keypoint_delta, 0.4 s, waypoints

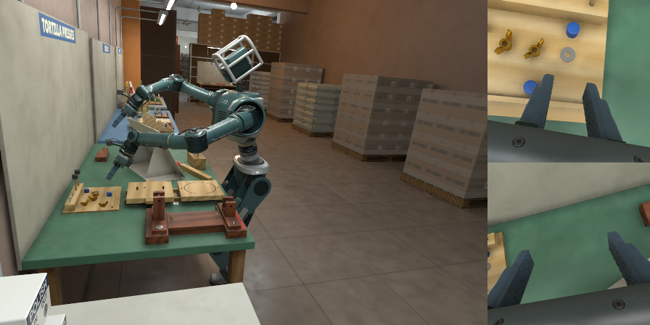R -626 320 1582, -62 76 -17, -26 0 97, 82. L -551 502 1311, -53 84 -13, -22 1 97, 33. Base. Camera 1387, 2 29 96, 100 -8 0

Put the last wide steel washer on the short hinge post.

R500500500500500500500500500 L457543490491495490500498492
